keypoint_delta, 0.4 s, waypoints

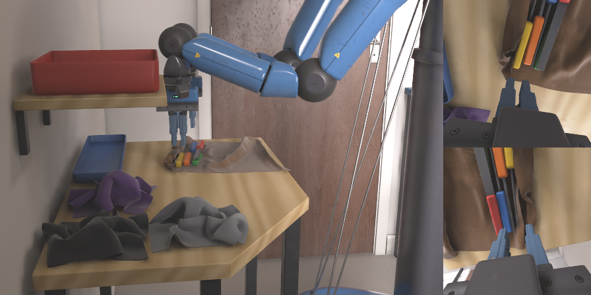R -97 330 1447, 2 100 -2, -100 2 -3, 27. L -101 328 1263, 1 100 2, 100 -1 3, 10. Base. Camera 402, 0 27 96, 100 0 0

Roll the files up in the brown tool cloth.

R495512493575495486441505488 L494508523575496509438502508 B500500500
